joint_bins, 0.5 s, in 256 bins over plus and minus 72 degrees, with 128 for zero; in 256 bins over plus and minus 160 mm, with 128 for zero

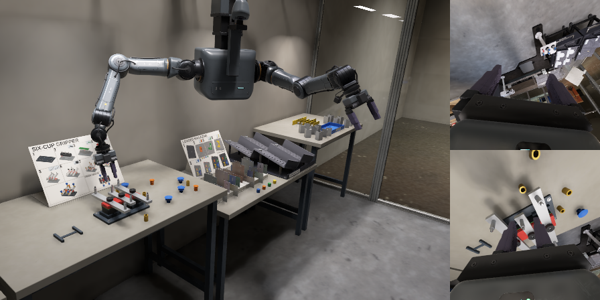R joints 10 97 -66 83 -24 24 75, 254 -663 993, 19 18 -97, -24 96 14, 36. L joints 78 8 -22 37 -18 -87 21, 807 307 1357, 43 36 -83, -9 93 36, 94. Torso joints 632. Base. Camera 1877 -743 1658, -88 36 -31, 36 93 5

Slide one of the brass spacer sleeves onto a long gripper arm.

120 126 110 117 167 147 104 97 128 128 128 128 128 128 128 255 128 128 128 128
